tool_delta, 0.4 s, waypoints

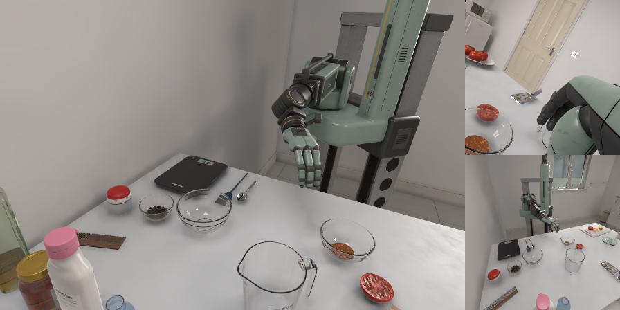R 202 350 572, 12 89 -44, -2 -44 -90, 48, tips 15 13 125, 21 76 125, 4 77 125, -12 77 121. Camera 499, 2 45 89, 100 -4 0

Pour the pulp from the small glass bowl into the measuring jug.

R545489532504496479491t500509499i500495499m500496500r500498500
